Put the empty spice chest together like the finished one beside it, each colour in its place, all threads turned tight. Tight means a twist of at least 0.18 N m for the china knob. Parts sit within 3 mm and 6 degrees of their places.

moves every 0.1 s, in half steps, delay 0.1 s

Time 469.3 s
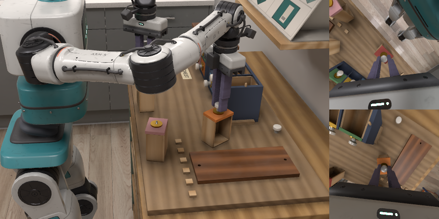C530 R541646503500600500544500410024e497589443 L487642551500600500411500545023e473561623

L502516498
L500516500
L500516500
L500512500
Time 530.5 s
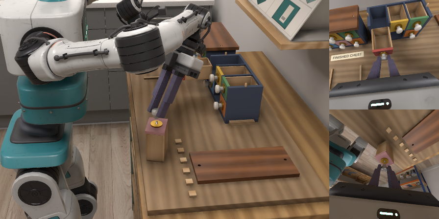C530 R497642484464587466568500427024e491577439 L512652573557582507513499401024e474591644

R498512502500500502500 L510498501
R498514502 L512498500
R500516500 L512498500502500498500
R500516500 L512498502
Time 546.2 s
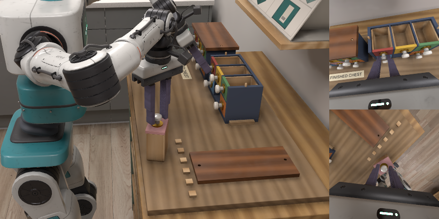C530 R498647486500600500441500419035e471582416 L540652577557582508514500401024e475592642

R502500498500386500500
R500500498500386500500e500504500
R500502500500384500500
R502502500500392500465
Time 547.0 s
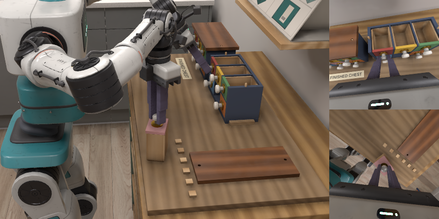C530 R498647486500600500561500421024e472585416 L540652577557582508514500401024e475593642

hold
R500502498500524502500
R500506498500550502500e498494500
R500508498500558500500
R500510500500560500500
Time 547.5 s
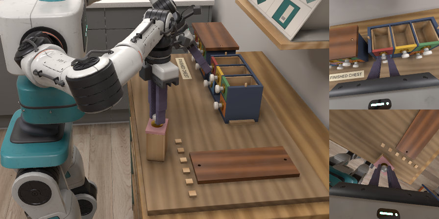C530 R498647486500600500541500409024e471584416 L540652577557582508514500401024e476592642

R500510498500560502500
R500510498502558502500
R500510498502560500500e494494499
R500510500500560500500
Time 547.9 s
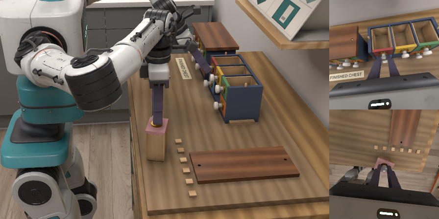C530 R498647486500600500497500400024e471583416 L540652577557582508514500401024e476592642

R500510500500558502500
R500510498502558502500
R500510498502560500500
R500510500500560500500
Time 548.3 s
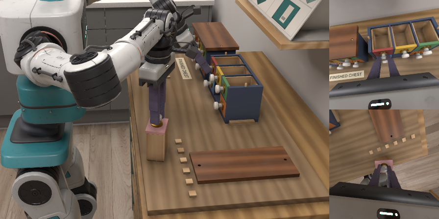C530 R498647486500600500454500411024e471582416 L540652577557582508514500401024e476592642

R502510500500560502500
R502510500502560500500e496494499
R500510500502558500500
R500510500500558500500
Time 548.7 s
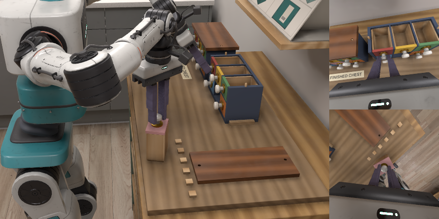C530 R498647486500600500420500440024e470581416 L540652577557582508514500401024e476592642

R500510500500560500500
R502510498502560500500
R502510498500560500500
R502510500500558500500e500496502
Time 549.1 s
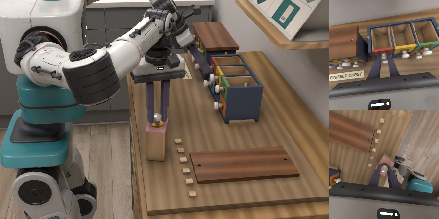C530 R498647486500600500402500481024e470581416 L540652577557582508514500401024e476592642

R500510498500558500500e494490499
R500510498500560500500
R502510500500560500500
R502510500500558500500
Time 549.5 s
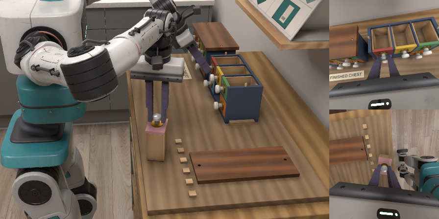C530 R498647486500600500403500525024e470579416 L540652577557582508514500401024e476592642

R502510498500558500500
R500510498500560500500
R500510498500560500500
R502510498500560500500e498492502
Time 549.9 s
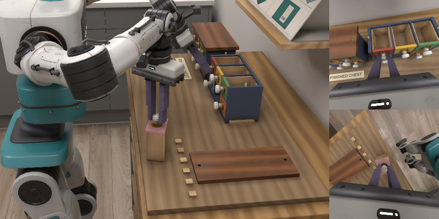C530 R498647486500600500424500565024e470579416 L540652577557582508514500401024e476592642

R502510498500560502500
R500510500500560500500
R500510500500558500500
R502510498500558502500
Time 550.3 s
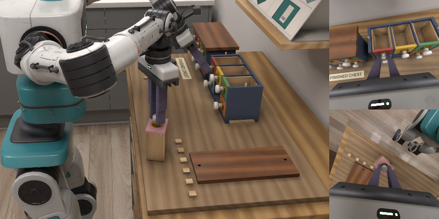C530 R498647486500600500459500591024e469577416 L540652577557582508514500401024e476592642

R502510498500560502500
R500510498500560500500e497492504
R500510498500560500500
R500510498500560500500
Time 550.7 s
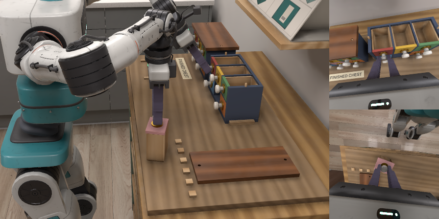C530 R498647486500600500503500600024e469576417 L540652577557582508514500401024e476593642

R500510498500558502500
R500510498500558502500
R500510498500560500500
R500510498500560500500e497490504
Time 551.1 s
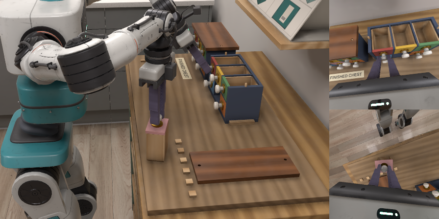C530 R498647486500600500546500589024e468576417 L540652577557582508514500401024e476592642

R500508498500560502500
R500506498500560502500
R500506498500558502500
R500504500500554500511
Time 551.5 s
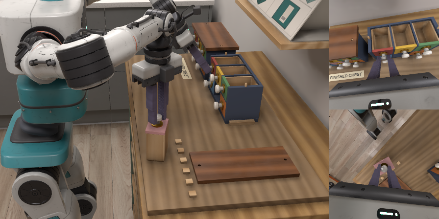C530 R498647486500600500580500560024e468574417 L540652577557582508514500401024e475592642

R500504500500534500500
R500504498500512502500
hold
R502502500
